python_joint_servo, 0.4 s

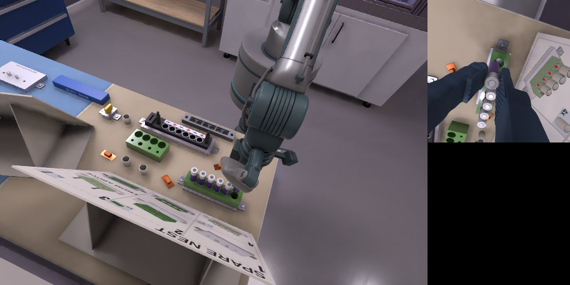R joints 4 44 84 0 51 92, 663 -48 114, 0 0 -100, 99 -10 0, 17. Torso joints 259. Base. Camera 950 -111 605, -61 -5 -79, -26 95 14
arm.servo_j([0.077, 0.771, 1.470, 0.003, 0.893, 1.597])
arm.gripper.move(0.017)
torso.move(0.259)
base.move(0.000, 0.000, 0.000)

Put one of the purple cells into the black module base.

arm.servo_j([0.144, 0.650, 1.702, 0.004, 0.788, 1.530])
arm.gripper.move(0.011)
